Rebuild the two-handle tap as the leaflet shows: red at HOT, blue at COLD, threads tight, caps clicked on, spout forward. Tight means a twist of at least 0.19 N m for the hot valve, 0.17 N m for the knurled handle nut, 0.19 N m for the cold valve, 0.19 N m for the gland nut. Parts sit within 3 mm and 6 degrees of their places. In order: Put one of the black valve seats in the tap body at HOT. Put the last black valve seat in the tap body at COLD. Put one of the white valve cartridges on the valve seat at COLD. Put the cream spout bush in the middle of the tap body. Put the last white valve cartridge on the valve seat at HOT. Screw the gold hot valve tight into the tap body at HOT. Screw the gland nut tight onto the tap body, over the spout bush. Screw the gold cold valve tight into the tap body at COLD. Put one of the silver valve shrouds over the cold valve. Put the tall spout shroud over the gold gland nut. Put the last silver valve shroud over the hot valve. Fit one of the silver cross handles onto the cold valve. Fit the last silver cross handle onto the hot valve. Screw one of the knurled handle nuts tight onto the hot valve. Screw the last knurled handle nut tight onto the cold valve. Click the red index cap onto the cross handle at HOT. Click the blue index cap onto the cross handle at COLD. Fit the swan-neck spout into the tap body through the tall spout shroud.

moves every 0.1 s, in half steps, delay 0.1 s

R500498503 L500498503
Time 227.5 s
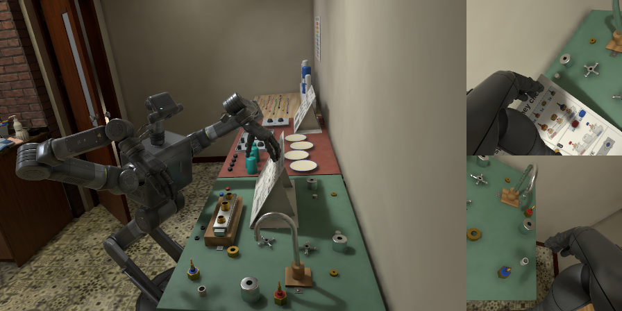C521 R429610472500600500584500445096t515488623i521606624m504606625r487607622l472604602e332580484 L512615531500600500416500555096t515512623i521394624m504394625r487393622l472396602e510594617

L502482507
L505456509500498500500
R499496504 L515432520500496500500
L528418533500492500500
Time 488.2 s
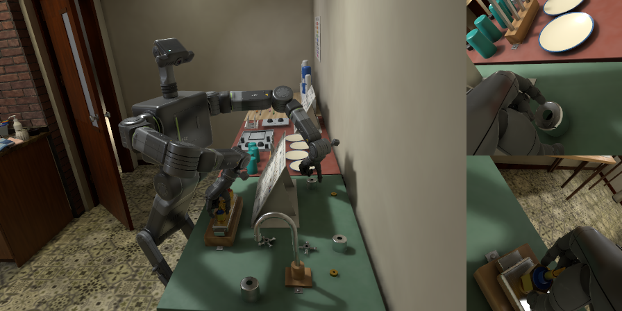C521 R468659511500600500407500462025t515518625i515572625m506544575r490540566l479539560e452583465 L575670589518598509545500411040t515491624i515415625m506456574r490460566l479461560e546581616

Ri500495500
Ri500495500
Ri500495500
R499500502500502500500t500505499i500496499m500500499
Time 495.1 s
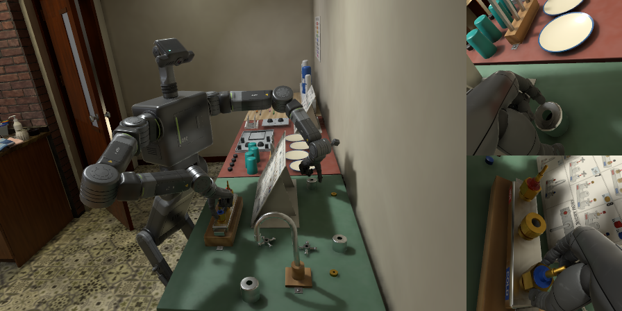C521 R469659511500600500571500570018t515523624i515568626m506546563r490542556l478542551e391594448 L575670589518598509545500411040t515491624i515415625m506456574r490460566l479461560e546581616

R491498498498564499500t501507499i501490498e461558520
R491498498t500499500i500499500r500499500
Ri500500499r500499500
Rt500497500i500500499
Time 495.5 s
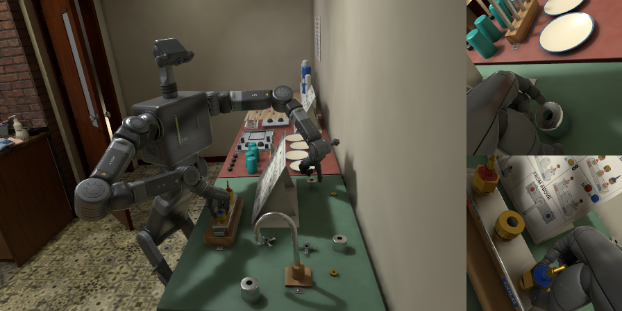C521 R469659511501600501591499541019t515524624i515570626m506546563r490543556l478542551e386601450 L575670589518598509545500411040t515491624i515415625m506456574r490460566l479461560e546581616

R494500501499478502500t500497500i501500500
R496500502499444502500t500496500i501500500e527454483
R496500502500422500500t500494500i500505499m500500502r500499502l500499503e546432478
R497500500500416500500t500496500i500505499m500497506r500499506
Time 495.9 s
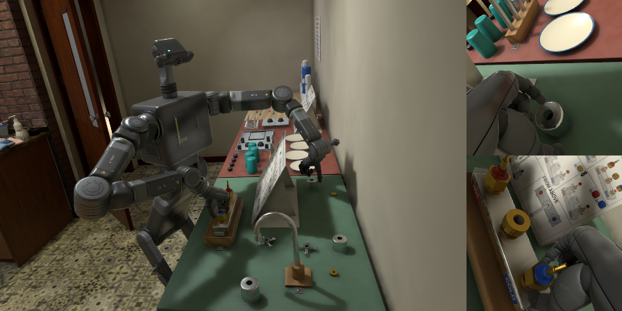C521 R468659510500600500582500557024t515520624i515574626m506546563r490542556l478542551e388597449 L575670589518598509545500411040t515491624i515415625m506456574r490460566l479461560e546581616

R497498503500418500500i500504499m500498512r500499505l501497504
R496500505500414500500i500501500m500499509l501499504
R495502506500404500500i500499500m500500509r500500502l501499504
R492504507500394500500m500501509r500500502
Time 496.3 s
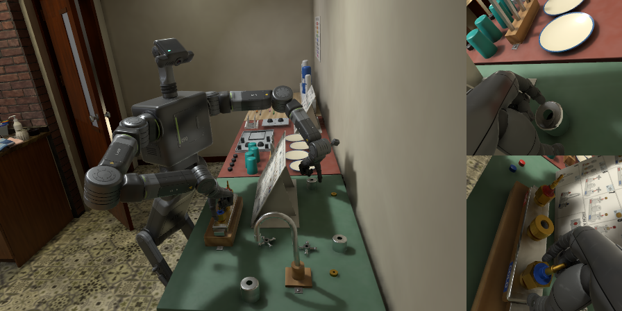C521 R469658510501600500536500593029t514517624i515578625m506542569r490540562l479539556e399591447 L575670589518598509545500411040t515491624i515415625m506456574r490460566l479461560e546581616

R491504508499390502500m500501509r500500502e598512515
R489506507499390502500m500502509r500500502l500500502e605506523
R488506506499390502500m499504509r500500502e601504528
R487506503497390500500m499504508r500500502e596504534
